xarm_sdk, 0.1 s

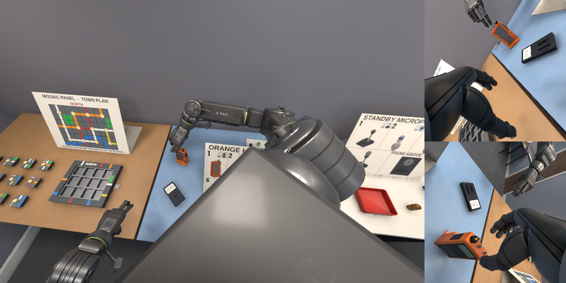R 459 -198 153, 33 11 -94, -32 95 -1, 41, tips 13 12 105, 20 66 105, 5 66 106, -8 34 55, -18 33 50. L 375 127 122, 29 1 -96, -53 84 -15, 74, tips 13 4 104, 20 -82 106, 5 -83 105, -8 -34 56, -18 -33 50. Base. Head -45 57. Camera 102 -50 738, 38 -39 -84, -71 -70 0
right.set_servo_cartesian([458.6, -197.7, 153.4, -179.6, 20.5, -161.4])
right.set_gripper_position(430)
right.move_thumb(12.9, 12.5, 104.6)
right.move_index(20.1, 65.7, 105.4)
right.move_middle(5.1, 66.1, 105.8)
right.move_ring(-8.0, 33.9, 55.0)
right.move_little(-17.6, 33.0, 49.9)
left.set_servo_cartesian([375.4, 127.1, 121.9, -171.0, 14.0, -145.6])
left.set_gripper_position(779)
left.move_thumb(12.7, 3.9, 104.2)
left.move_index(19.8, -82.4, 105.6)
left.move_middle(5.2, -82.8, 105.5)
left.move_ring(-8.5, -33.9, 55.7)
left.move_little(-17.6, -33.0, 49.8)
base.move(0.0, 0.0, 0.0)
head.move(-45.3, 57.0)

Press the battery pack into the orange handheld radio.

right.set_gripper_position(434)
right.move_thumb(13.0, 11.8, 104.6)
right.move_index(20.1, 65.7, 105.3)
right.move_middle(5.0, 66.2, 105.7)
right.move_ring(-8.0, 34.0, 54.7)
right.move_little(-18.2, 33.1, 49.3)
left.set_servo_cartesian([358.3, 54.9, 100.6, -174.4, 18.7, -162.5])
left.set_gripper_position(773)
left.move_middle(5.2, -83.1, 105.2)
left.move_ring(-8.6, -34.3, 55.7)
left.move_little(-18.1, -33.0, 49.6)
base.move(0.1, -0.1, 0.0)
head.move(-45.2, 57.0)
